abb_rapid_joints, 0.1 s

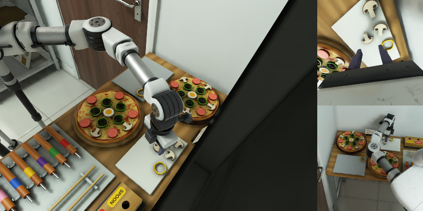R joints -4 96 91 71 83 91 86, 769 -325 70, -2 1 -100, 45 -89 -1, 48. Torso joints 565. Base. Camera 669 -612 674, 17 59 -79, 98 -14 11
MoveAbsJ [-4.2,96.4,91.4,71.1,82.8,91.5,86.4], vmax, fine, tool0;
g_MoveTo 48.2;
Set_torso [564.7];
Set_base [0.0,0.0,0.0];

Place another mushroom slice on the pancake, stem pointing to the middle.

MoveAbsJ [1.9,94.7,92.5,57.9,84.4,90.9,101.5], vmax, fine, tool0;
Set_base [0.1,0.1,0.0];
